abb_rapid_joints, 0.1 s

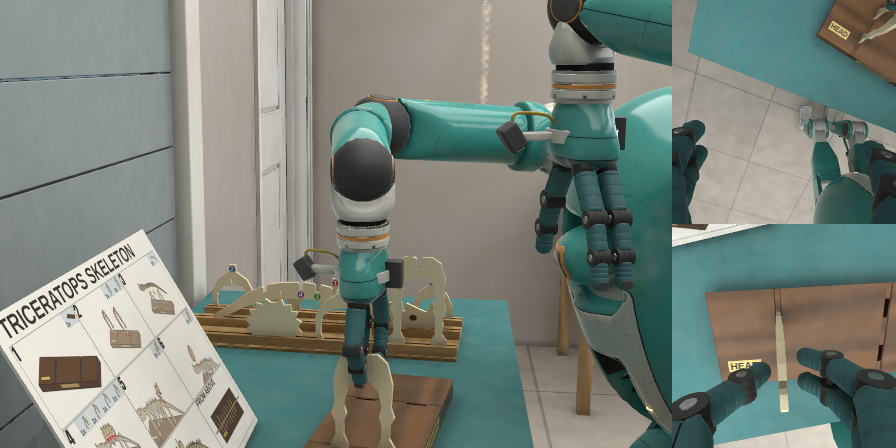R joints 121 20 -82 74 -82 87 15, 479 106 129, -2 -4 -100, -44 -90 4, 22, tips 0 -20 145, 12 19 146, -12 19 146. L joints 106 107 -46 134 -54 101 -30, 312 297 299, -1 -1 -100, 0 -100 1, 126, tips 0 75 145, 12 -74 147, -12 -74 147. Torso joints 394. Base. Camera 689 1082 485, -18 -97 -18, -98 18 0
T_ROB_R: MoveAbsJ [121.5,20.2,-82.2,74.2,-81.6,86.9,15.3], vmax, fine, tool0;
T_ROB_R: g_MoveTo 21.6;
T_ROB_R: Set_thumb [0.0,-19.9,145.1];
T_ROB_R: Set_index [11.5,18.8,146.4];
T_ROB_R: Set_middle [-11.5,18.8,146.3];
T_ROB_L: MoveAbsJ [105.9,107.3,-45.7,133.9,-54.2,101.5,-30.1], vmax, fine, tool0;
T_ROB_L: g_MoveTo 126.1;
T_ROB_L: Set_thumb [0.0,75.1,145.4];
T_ROB_L: Set_index [11.5,-74.1,146.5];
T_ROB_L: Set_middle [-11.5,-74.1,146.5];
Set_torso [393.5];
Set_base [0.0,0.0,0.0];

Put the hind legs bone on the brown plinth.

T_ROB_R: g_MoveTo 21.9;
T_ROB_R: Set_thumb [0.0,-19.8,145.7];
T_ROB_R: Set_index [11.5,19.0,146.3];
T_ROB_R: Set_middle [-11.5,19.0,146.3];
Set_base [-0.1,0.1,0.0];
